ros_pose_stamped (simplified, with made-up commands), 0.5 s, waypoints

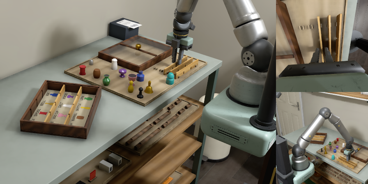R 461 -231 45, 0 0 -100, -100 1 0, 18. Camera -344 1392 834, 46 -75 -47, -83 -56 8
pose: {position: {x: 0.4614, y: -0.2306, z: 0.0447}, orientation: {x: -0.702, y: 0.712, z: 0.001, w: 0.000}}
gripper: {position: 0.0183}

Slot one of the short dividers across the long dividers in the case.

pose: {position: {x: 0.4619, y: -0.2304, z: 0.0264}, orientation: {x: -0.702, y: 0.712, z: 0.001, w: 0.001}}
